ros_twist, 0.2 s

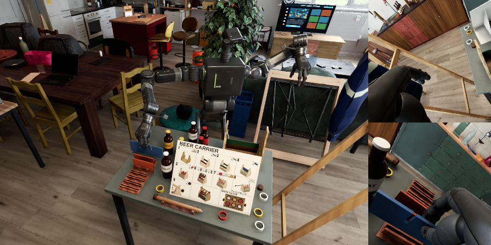R 516 -538 140, 9 -5 -99, 92 -37 10, 1, tips 15 38 124, 24 55 126, 6 55 125, -10 43 56, -22 41 51. L 337 354 460, 0 0 -100, -100 0 0, 96, tips 15 12 123, 24 -105 124, 6 -106 125, -10 -40 66, -21 -39 60. Base. Camera 1476 -379 993, -81 5 -59, 6 100 1

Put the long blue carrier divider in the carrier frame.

right_twist: {linear: {x: 0.025, y: 0.102, z: 0.027}, angular: {x: 0.00, y: 0.00, z: 0.13}}
right_gripper: {position: 0.001}
right_thumb: {thumb_x: 0.000, thumb_y: 0.010, thumb_z: -0.005}
right_index: {index_x: 0.000, index_y: -0.005, index_z: -0.005}
right_middle: {middle_x: 0.000, middle_y: -0.005, middle_z: -0.005}
right_ring: {ring_x: 0.000, ring_y: 0.000, ring_z: 0.000}
right_little: {little_x: 0.000, little_y: 0.000, little_z: 0.000}
left_twist: {linear: {x: 0.000, y: 0.000, z: 0.000}, angular: {x: 0.00, y: 0.00, z: 0.00}}
left_gripper: {position: 0.096}
left_thumb: {thumb_x: 0.000, thumb_y: 0.000, thumb_z: 0.000}
left_index: {index_x: 0.000, index_y: 0.000, index_z: 0.000}
left_middle: {middle_x: 0.000, middle_y: 0.000, middle_z: 0.000}
left_ring: {ring_x: 0.000, ring_y: 0.000, ring_z: 0.000}
left_little: {little_x: 0.000, little_y: 0.000, little_z: 0.000}
cmd_vel: {linear: {x: 0.000, y: 0.000}, angular: {z: 0.00}}
